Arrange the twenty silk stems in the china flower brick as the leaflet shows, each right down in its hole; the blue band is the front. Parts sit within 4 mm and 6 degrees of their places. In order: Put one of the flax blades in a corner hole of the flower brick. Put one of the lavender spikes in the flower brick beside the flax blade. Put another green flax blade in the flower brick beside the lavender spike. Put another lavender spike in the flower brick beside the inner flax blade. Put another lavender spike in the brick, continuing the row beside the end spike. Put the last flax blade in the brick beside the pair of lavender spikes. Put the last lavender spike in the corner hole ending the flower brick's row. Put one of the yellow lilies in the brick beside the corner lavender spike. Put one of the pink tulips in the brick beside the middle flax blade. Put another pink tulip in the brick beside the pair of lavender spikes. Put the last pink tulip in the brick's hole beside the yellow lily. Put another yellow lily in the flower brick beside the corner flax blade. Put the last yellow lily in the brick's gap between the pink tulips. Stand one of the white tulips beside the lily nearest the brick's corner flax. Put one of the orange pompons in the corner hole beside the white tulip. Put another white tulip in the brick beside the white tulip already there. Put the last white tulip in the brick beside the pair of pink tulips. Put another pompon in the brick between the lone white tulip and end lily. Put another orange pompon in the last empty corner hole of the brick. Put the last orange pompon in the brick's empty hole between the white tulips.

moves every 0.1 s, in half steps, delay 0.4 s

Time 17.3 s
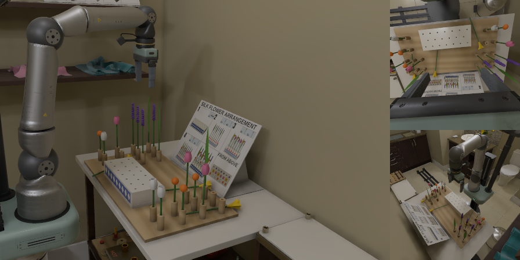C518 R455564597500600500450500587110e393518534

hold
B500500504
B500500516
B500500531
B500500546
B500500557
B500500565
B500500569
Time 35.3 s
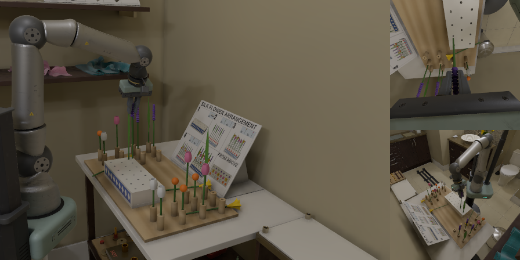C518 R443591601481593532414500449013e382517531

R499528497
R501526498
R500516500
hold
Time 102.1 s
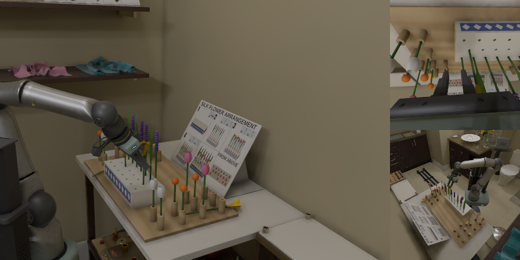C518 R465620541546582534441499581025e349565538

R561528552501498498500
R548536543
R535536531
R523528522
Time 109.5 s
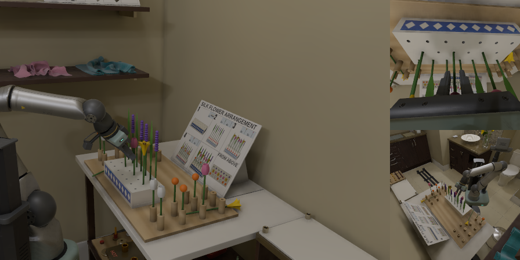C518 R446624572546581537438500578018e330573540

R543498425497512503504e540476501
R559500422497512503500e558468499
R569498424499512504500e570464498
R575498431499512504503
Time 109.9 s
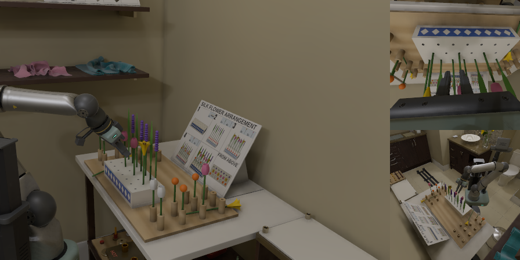C518 R444619563547581535440500580018e326576541

R580500435497514501500
R583498443497514501500
R586498446497512501500
R588498451499510502500
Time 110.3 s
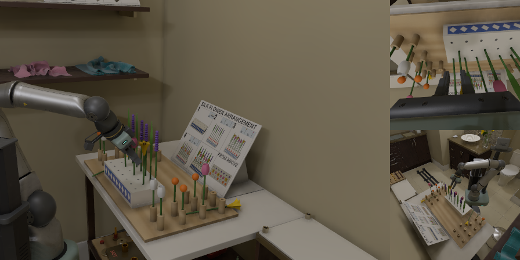C518 R458618546547583530448499585025e338569540

R590500458499510502500
R593504466497510501500
R594508470498508499500
R586518483
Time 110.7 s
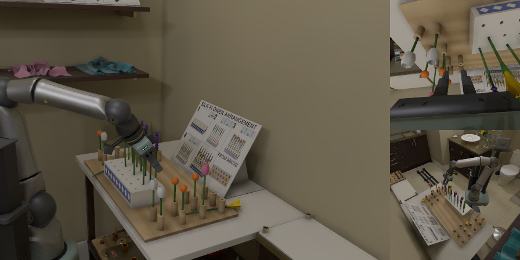C518 R476618533548584524456500590025e357563536

R577530496500502500500
R561538509
R546540514
R532532513
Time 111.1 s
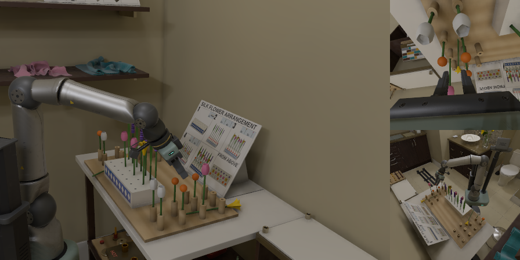C518 R497619526549585521461500592025e377560530

R523524511
R513512505
R504504501
hold
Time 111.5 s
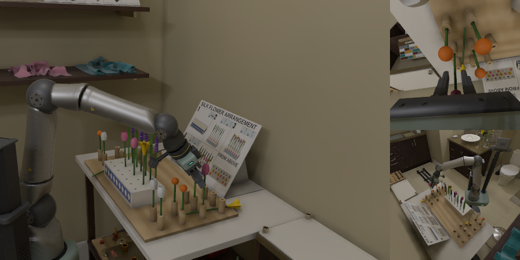C518 R509627528548585520462500592025e391561527

hold
R500500500500500500475
hold
hold
hold
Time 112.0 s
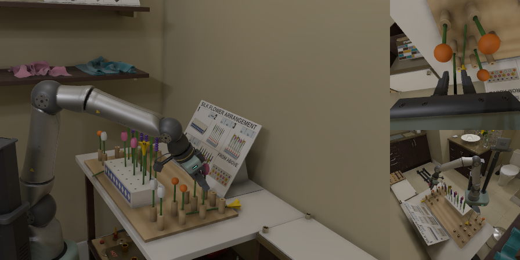C518 R512630529549585520462500592025e395562527

R498498499
R498488499
R498476499
R498462499
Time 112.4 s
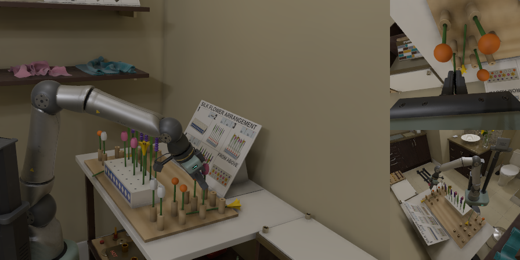C518 R512630529549585520462500592004e395562527

R500450500
R500440500
R497432501
R486424507
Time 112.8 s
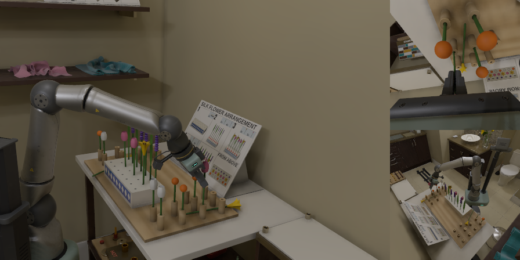C518 R511627529549585520462500592003e394561527

R471418514
R450424519
R431436522
R418448523e424496524
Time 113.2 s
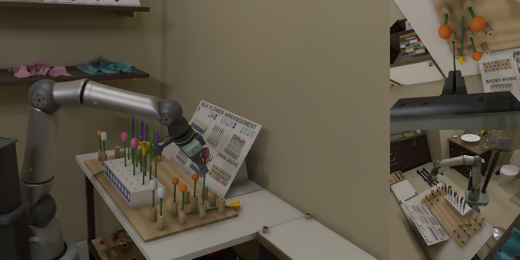C518 R511614529549585520462500592003e393561527

R411458523
R407470523
R404476524
R402482524
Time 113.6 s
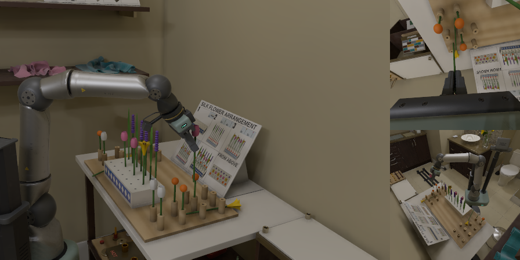C518 R501598533549585520462500592003e382560529

R403488526
R405496529e414526526
R405502533e414530528
R409512539e415534524
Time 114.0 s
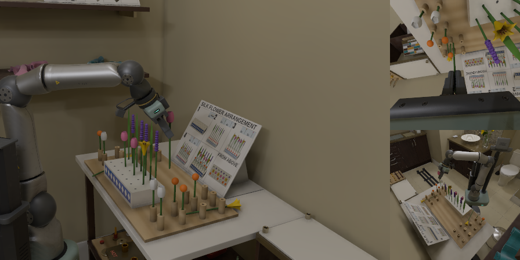C518 R480591538549585520462500592003e364561535

R420520545e424536519
R445532551e444532516
R474540554
R510548556
